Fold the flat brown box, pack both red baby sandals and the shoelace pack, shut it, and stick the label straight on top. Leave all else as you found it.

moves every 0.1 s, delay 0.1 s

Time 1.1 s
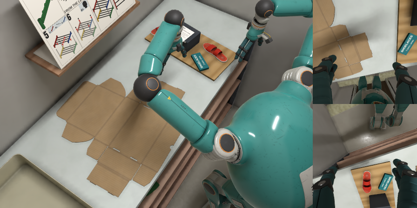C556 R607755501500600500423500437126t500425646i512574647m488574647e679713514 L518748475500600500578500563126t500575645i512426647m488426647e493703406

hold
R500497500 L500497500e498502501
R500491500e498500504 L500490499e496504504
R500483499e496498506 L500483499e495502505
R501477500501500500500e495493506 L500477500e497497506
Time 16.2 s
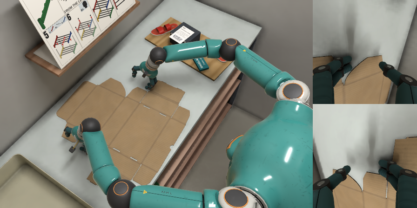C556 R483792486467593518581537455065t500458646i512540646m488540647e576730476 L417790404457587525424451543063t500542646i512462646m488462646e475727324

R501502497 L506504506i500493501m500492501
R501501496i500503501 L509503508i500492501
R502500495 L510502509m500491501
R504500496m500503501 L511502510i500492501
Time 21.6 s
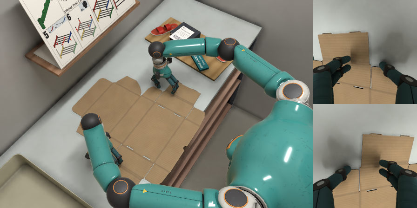C556 R513793475521597489586477455066t500459645i512541647m488541646e575728476 L454792384518597486423523559067t500543646i512459647m488459646e475726325

R498501497 L502501503
Rt500498501
hold
Lt500501500
Rt500497500
R499501498 L502501502
R499499498 L502500502
R498497497 L502497502
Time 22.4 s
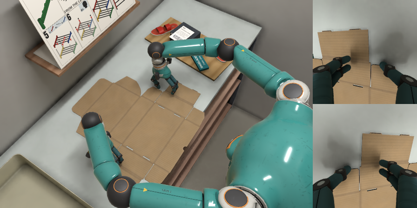C556 R512793474521597489586476454066t500458646i512541647m488541646e574728475 L454792384518597485423524559067t500543645i512459647m488459646e475726326

R498493497 L502493503t500500501
R498489496 L503489504
R497486495 L504487505t500499500
R496485494 L505485506
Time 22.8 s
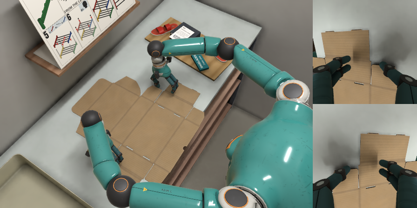C556 R512790474522597489585476454067t500457646i512541647m488541646e574727475 L455789384519597485422524558067t500543646i512459647m488459646e475725326

R495484492 L506484509
R494483489 L507483511
R492483487t500499500 L509484513
R491485485t500500501 L510485515
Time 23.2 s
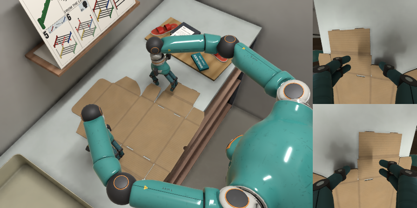C556 R511782472521597490585476453067t500457645i512541647m488541646e573724475 L456781387518597485422524558065t500541645i512459647m488459646e475722327

R490488483t500500501 L511487516
R490489483 L511489517
R490492482t500500499 L512492517
R489494482499498499500 L512494518t500502500
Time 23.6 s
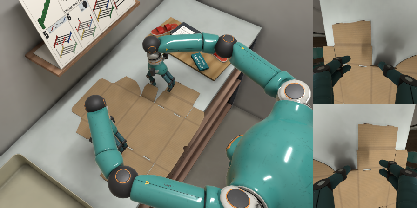C556 R507777466520597489585477453067t500458646i512541647m488541646e570721472 L460775393518597486422523559065t500541645i512459647m488459646e476719331

R489497481 L512497518
R489500482 L512500518t500503501
R489502482498499500500t500499501 L512503518500500498500
R489503482498500501500 L512504518502500498500
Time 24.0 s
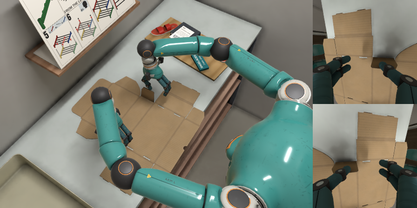C556 R502775459521597489586476455066t500458645i512541647m488541646e565720468 L465774400519597485423524559066t500542646i512459647m488459646e478718337

R489508482497500502500 L512508518504500498500
R489513481495500503500 L511513518505500497500
R489518483494500503500 L510518517505500496500
R490521485494500503500 L510521515505501496500
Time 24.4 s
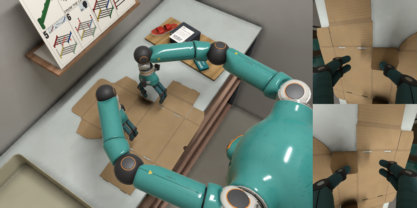C556 R497779450518597483587477456067t500457646i512541647m488541646e562723465 L470778408523597491424524560067t500543646i512459647m488459646e480721342

R492522488495500503500 L508523512505500497500t500500499
R494521491495500503500 L506521509505500497500t500499499
R497517496497500502500t500501500 L503517504
R500512499 L501512501
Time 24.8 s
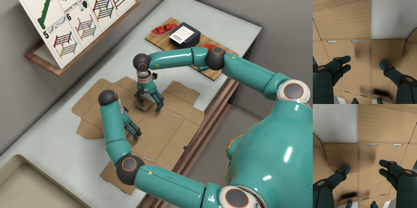C556 R494788446514596476588477458067t500457646i512541647m488541646e560729463 L473787413527596497425523562067t500543645i512459647m488459646e481727343

R500506501
L500503499
R501502501500500500500
Lt500500501
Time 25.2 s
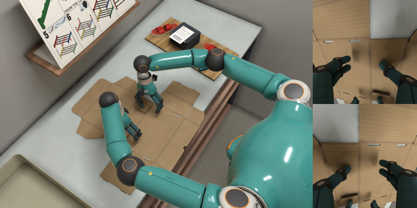C556 R494790446513596476588478458066t500458646i512541647m488541646e560730463 L473789413527596498425522563066t500542645i512459647m488459646e481729343

hold
R500500500 L500501499t500505501i500496500m500496500
R500490500 L502496499t500515500i500488500m500488500
R501479498t500499500 L504488499t500527499i500481500m500481500
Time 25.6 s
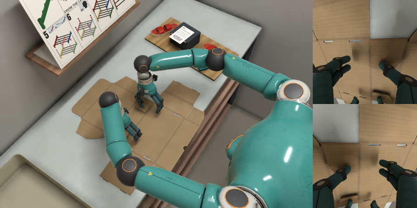C556 R494790446513596476588478458066t500458646i512541647m488541646e561730463 L473789413527596498425522563068t500543646i512457647m488457647e481728343

R506476492503501503500 L506477500501499501500t500527498m500484500
R514483484507502508500 L507472501502498502500t500520497
R520491479510503511500e526489525 L506477503505496506500t500506499
R523497477510504512500 L505488505507493509500t500494501
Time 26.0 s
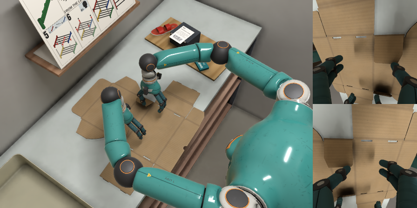C556 R497781441505598483588488455067t500458646i512541647m488541646e565726468 L476779413525597501423519561114t500571644i512440647m488440647e479724341

R525499475510504512500 L505495505508493509500t500491502e494491481
R525500475510504513500 L505500505507494508500t500492501
R525500475511504513500 L503507504505496506500
R525501475511504512500 L502514504
